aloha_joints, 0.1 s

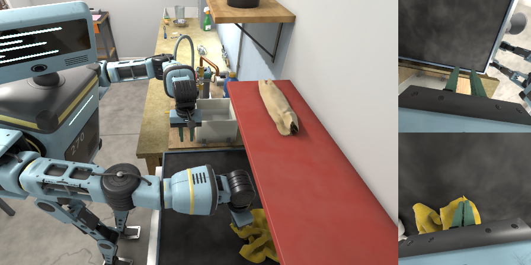R joints 102 8 -90 22 -90 83 -11, 682 -224 14, 6 3 -100, -41 91 0, 2. L joints 111 15 -82 85 94 -100 -11, 487 31 145, 0 -1 -100, -99 -14 0, 26. Torso joints 483. Base. Camera 590 -599 746, -6 74 -67, 100 9 0
[1.931, 0.256, -1.424, 1.477, 1.642, -1.742, -0.192, 0.23, 1.777, 0.147, -1.568, 0.382, -1.578, 1.443, -0.184, 0.02, 0.483, 0.000, 0.000, 0.000]

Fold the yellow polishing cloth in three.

[1.932, 0.254, -1.424, 1.474, 1.642, -1.742, -0.193, 0.23, 1.773, 0.164, -1.567, 0.410, -1.577, 1.436, -0.177, 0.04, 0.482, 0.000, 0.000, 0.000]
